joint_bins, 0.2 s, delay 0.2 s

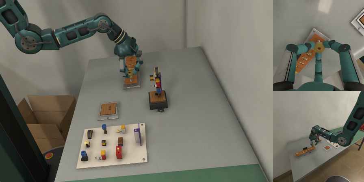R joints -11 7 91 -7 -58 -169, 483 65 70, 0 0 -100, -100 -3 0, 24, tips 0 -19 151, 19 11 152, -17 10 152. Torso joints 751. Base. Camera 506 -852 622, -1 81 -58, 99 -8 -12

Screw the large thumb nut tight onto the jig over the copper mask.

128 129 122 128 133 128 16 128 128 128 128 128 128 128 128 128 128 128 128 128
